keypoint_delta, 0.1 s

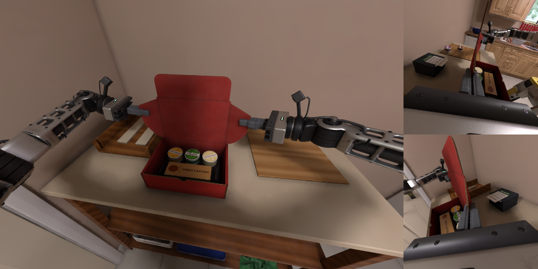R 138 238 376, -84 17 51, 52 0 85, 2. L -203 239 442, 98 17 -4, -4 0 -100, 2. Base. Head 10 38. Camera 443, 0 61 79, 100 0 0

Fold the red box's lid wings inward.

R472499466537502554539502541 L503499464500500556492500546 B500500500
